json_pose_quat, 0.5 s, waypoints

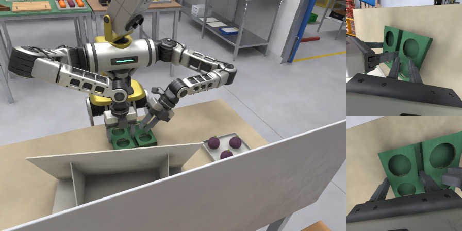R 365 -88 23, 0 -2 -100, -3 100 -2, 79. L 362 9 43, 3 -67 -74, -2 74 -67, 23. Base. Camera 1113 -238 712, -71 35 -61, 39 92 7
{"right": {"position": [0.365, -0.088, 0.023], "rotation": [0.000, 0.013, -1.000, 0.009], "gripper": 0.079}, "left": {"position": [0.362, 0.009, 0.043], "rotation": [0.011, -0.016, 0.932, -0.361], "gripper": 0.023}, "base": [0.000, 0.000, 0.000]}

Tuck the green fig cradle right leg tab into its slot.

{"right": {"position": [0.364, -0.106, 0.066], "rotation": [0.002, 0.013, -1.000, -0.001]}, "left": {"position": [0.372, 0.024, 0.091], "rotation": [0.019, -0.023, 0.943, -0.331], "gripper": 0.031}}
